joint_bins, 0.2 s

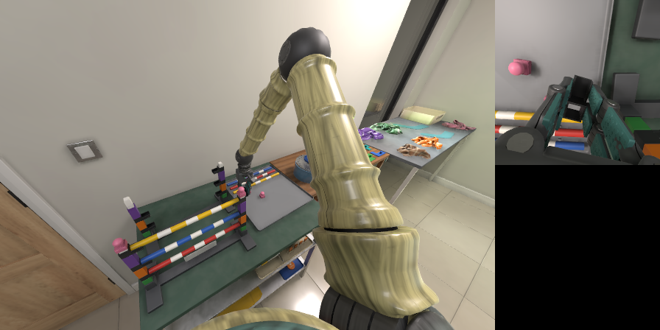R joints 132 19 -1 104 -26 -28 19, 722 -376 91, 1 0 -100, 19 98 0, 26. Torso joints 679. Base. Camera 126 -46 745, 71 -41 -57, -51 -86 0

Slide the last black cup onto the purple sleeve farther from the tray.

140 124 132 143 120 130 117 46 128 128 128 128
